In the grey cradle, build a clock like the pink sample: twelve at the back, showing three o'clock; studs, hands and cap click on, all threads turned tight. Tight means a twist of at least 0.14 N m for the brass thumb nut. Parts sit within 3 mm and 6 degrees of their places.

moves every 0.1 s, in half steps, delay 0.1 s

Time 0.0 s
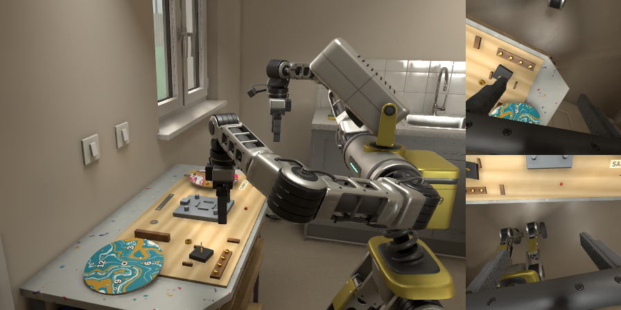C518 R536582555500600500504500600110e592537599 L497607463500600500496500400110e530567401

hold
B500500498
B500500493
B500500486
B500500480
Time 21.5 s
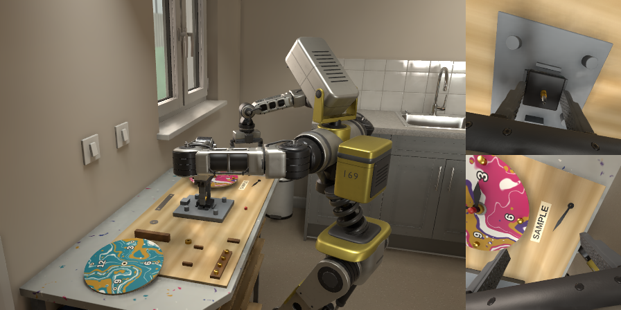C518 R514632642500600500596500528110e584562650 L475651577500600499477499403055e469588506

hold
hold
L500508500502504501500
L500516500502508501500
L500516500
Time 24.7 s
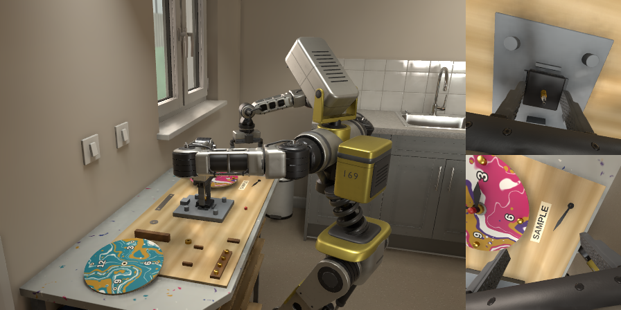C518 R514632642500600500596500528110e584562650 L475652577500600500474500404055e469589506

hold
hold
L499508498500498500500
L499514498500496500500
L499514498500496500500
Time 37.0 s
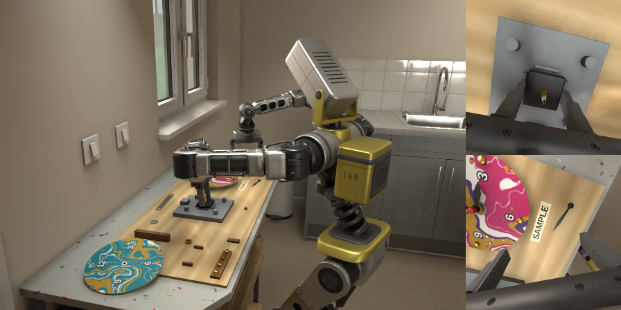C518 R514632642500600500596500528110e585563650 L475653577512599498475501403055e469590507

hold
L500502500500500500511
hold
hold
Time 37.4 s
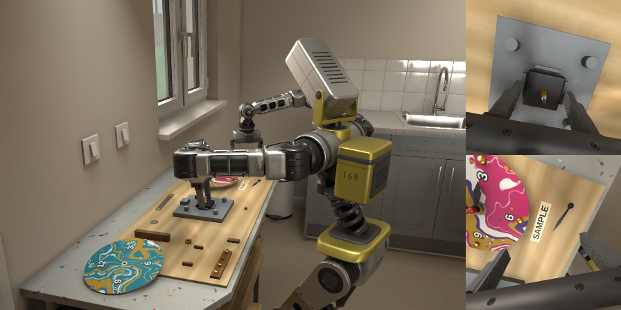C518 R514632642500600500596500528110e585563650 L475654577512599497475501403066e469590507

hold
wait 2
L488488502500492500500
L473476502500482500494
L460478506501462502500
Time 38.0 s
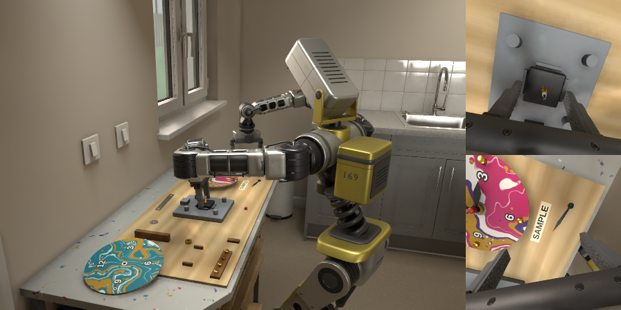C518 R514632642500600500596500528110e585563650 L473652577512599498479501402066e469590507

L452488506499442504495
L444492507500434506500
L438494508500432506495
L436496509497432505500
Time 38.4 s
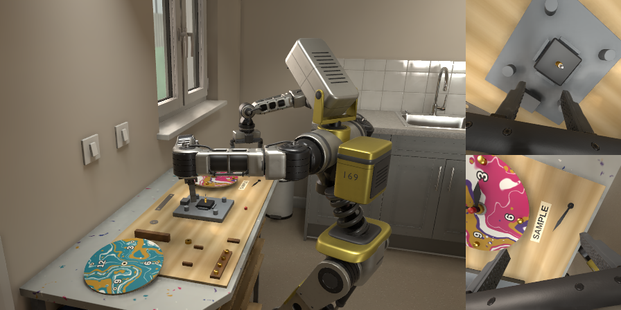C518 R514632642500600500596500528110e585563650 L462649579509600503522501402050e469589506

L436496509497432505494
L435496507497432505500
L435496507497434505495e502488529
L435496507495434504500e506488534
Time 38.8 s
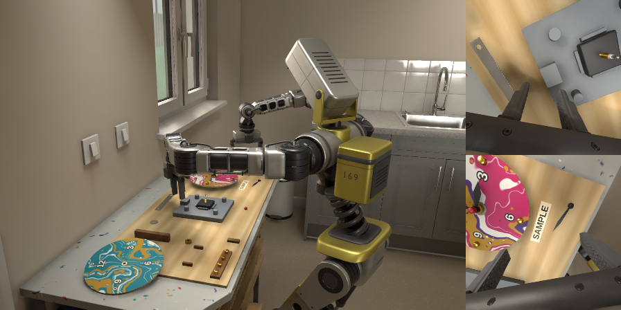C518 R514632642500600500596500528110e585563650 L447648580504600504568500427039e469588510

L437496507495432504495
L445502506495432504500
L455506503495438504500
L467518502496462501500
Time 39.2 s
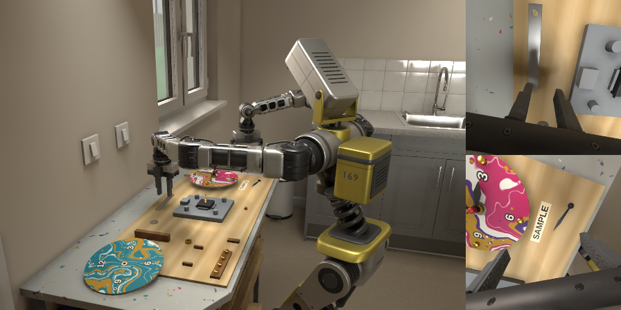C518 R514632642500600500596500528110e585563650 L435648582501600501595500470034e471587519

L478526503
L490520501
L496506501
hold
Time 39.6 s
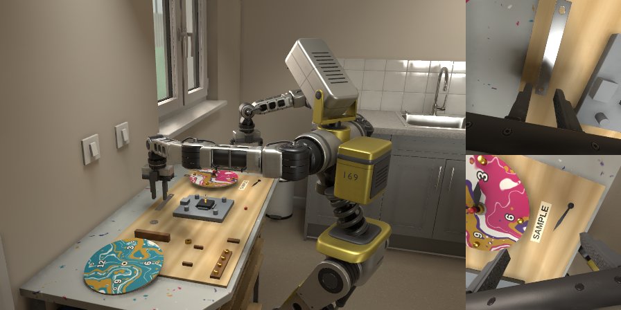C518 R514632642500600500596500528110e585563650 L430652582501600500598499481034e473589524

hold
L500518500
L502536499
L502540499
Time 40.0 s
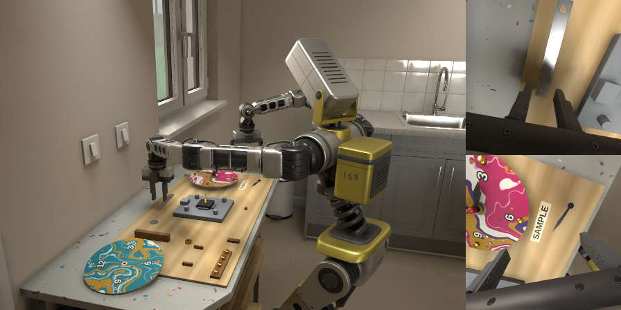C518 R514632642500600500596500528110e585563650 L430655582500600500598500480034e473590525

L500532500
L500524500
L500516500
hold
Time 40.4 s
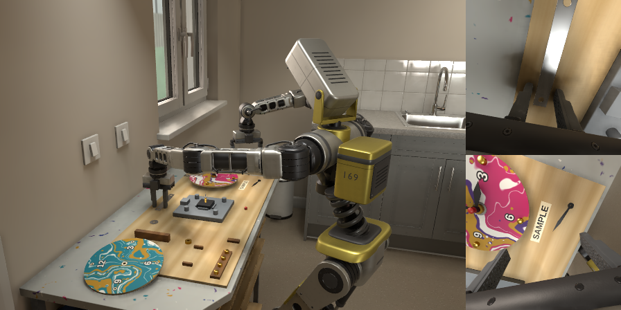C518 R514632642500600500596500528110e585563650 L431661582500600500598500480033e474594526

L500506500
L500506500500500500497
hold
L500506500500500500497
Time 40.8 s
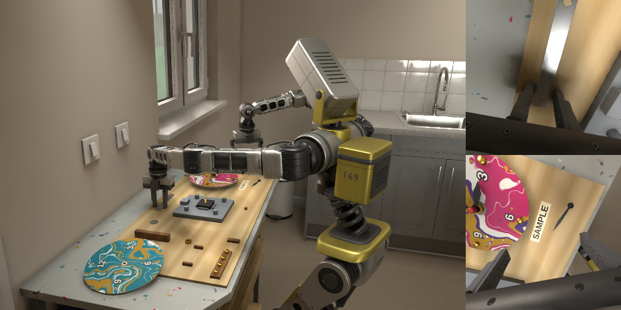C518 R515632642500600500596500528110e585563650 L431661582500600500598500480031e473594525

hold
L498506501500500500497
hold
L500506500500500500497
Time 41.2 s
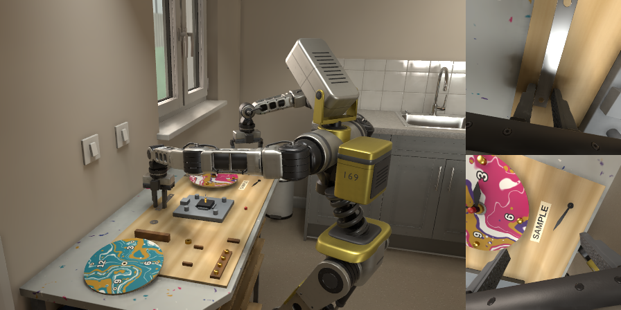C518 R515632642500600500596500528110e585563650 L431661582500600500598500480025e473594525

hold
L500506500500500500497
hold
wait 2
L504484499
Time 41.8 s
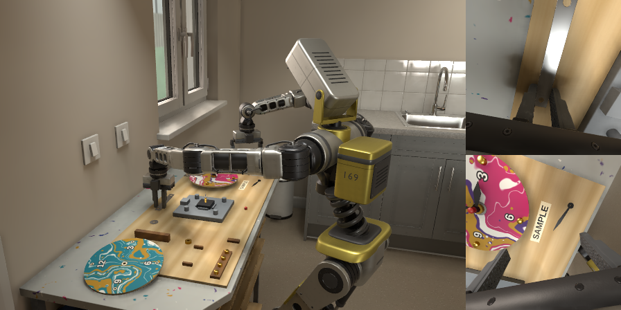C518 R515632642500600500596500528110e585563650 L431661582500600500598500480021e473594525

L511464497500496500500
L524452495500474500500
L538456493500452500500
L550464491500440500500
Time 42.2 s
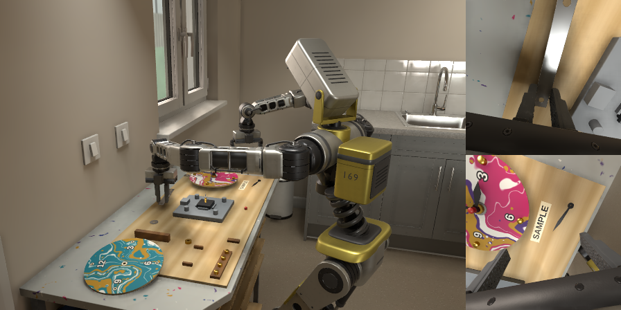C518 R514632642500600500596500528110e585563650 L435654581500600500600500494021e472590521

L557470489500434500500
L561472488500432500500
L561474488499432498500
L561474488501432498500
